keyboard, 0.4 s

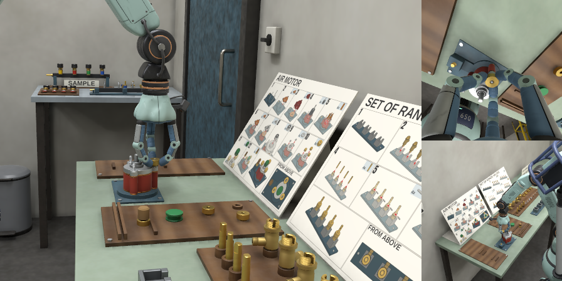R -115 290 1088, 0 100 0, 30 0 -96, 18, tips 0 -17 146, 17 6 145, -12 11 145. Base. Camera 364, 1 22 98, 100 -4 0

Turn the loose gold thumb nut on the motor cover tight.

> q10 z7 thumb 0 -34 18 index 42 18 29 middle -34 27 28
